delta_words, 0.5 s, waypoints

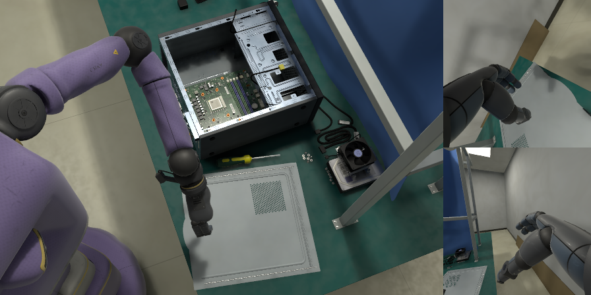R -129 921 -58, 51 61 61, 86 -39 -33, 83, tips 17 -11 104, 26 92 107, 7 92 107. L -2 1270 342, 28 96 7, -16 -2 99, 46, tips 17 -10 105, 26 -71 106, 7 -71 106. Camera 1400, 3 92 39, 100 -3 0

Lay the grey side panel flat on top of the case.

R right 0 L left 14 down 69 near 49 tipaway 2 tipright 2 open 1t500500500i500500500m500500500
